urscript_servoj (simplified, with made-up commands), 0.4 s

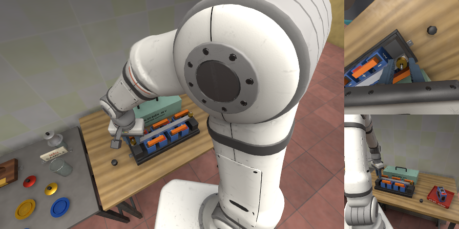R joints -60 14 124 -1 41 -128, 267 352 858, 1 0 -100, -15 99 0, 29. Torso joints 387. Base. Head 8 53. Camera -3 160 1410, 60 9 -79, 14 -99 0
servoj([-1.0414, 0.2509, 2.1727, -0.0092, 0.7155, -2.2404])
rq_move(187)
set_torso([0.387])
set_base([0.000, 0.000, 0.0000])
set_head([0.1410, 0.9171])

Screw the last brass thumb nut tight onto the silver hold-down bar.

servoj([-1.0392, 0.2507, 2.1731, -0.0055, 0.7136, -2.6160])
set_head([0.1387, 0.9160])
